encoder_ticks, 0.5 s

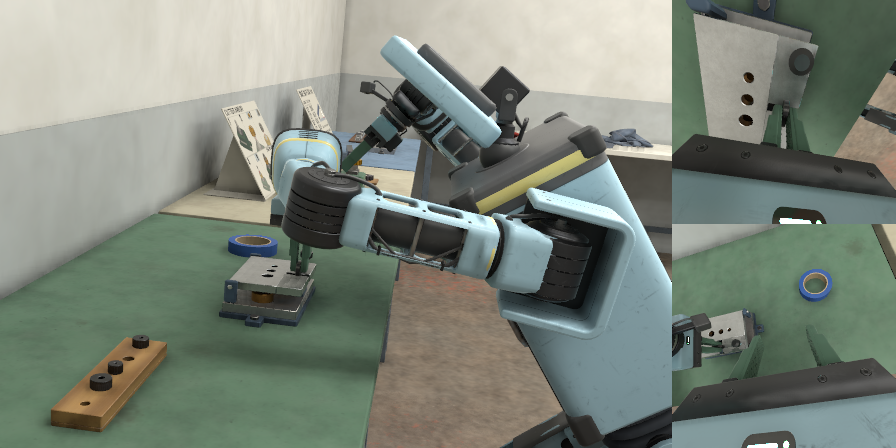R joints 154 56 -75 136 -90 98 79, 433 -217 243, 65 1 -76, 1 -100 -1, 60. L joints 133 15 -86 96 -81 96 -8, 481 10 81, 0 0 -100, -100 0 0, 8. Torso joints 287. Base. Camera 264 1355 473, 11 -97 -22, -99 -14 9
3799,2686,1196,3597,1027,3163,2948,60,3563,2217,1075,3140,1128,3135,1954,8,287,0,0,2048

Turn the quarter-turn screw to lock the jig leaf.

3799,2687,1196,3597,1027,3162,2948,60,3563,2217,1075,3140,1127,3135,1948,24,287,0,0,2048
